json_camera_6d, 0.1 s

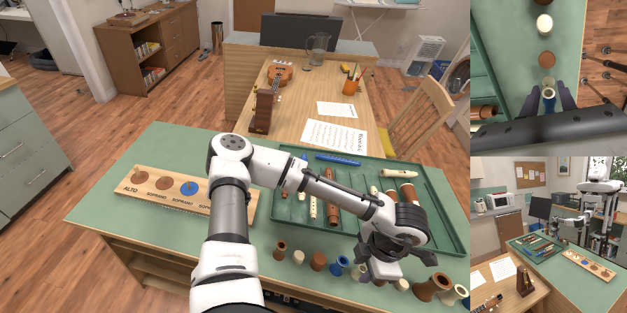R 324 291 591, 0 73 69, -9 69 -72, 35. Base. Camera 656, 0 -73 -69
{"arm": {"position": [0.324, 0.291, 0.591], "rotation": [0.996, 0.059, -0.064, -0.087, 0.685, -0.723], "gripper": 0.035}, "base": [0.000, 0.000, 0.000]}

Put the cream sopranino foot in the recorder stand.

{"arm": {"position": [0.324, 0.290, 0.591], "rotation": [0.995, 0.065, -0.070, -0.096, 0.685, -0.723], "gripper": 0.000}, "base": [0.000, 0.000, 0.000]}
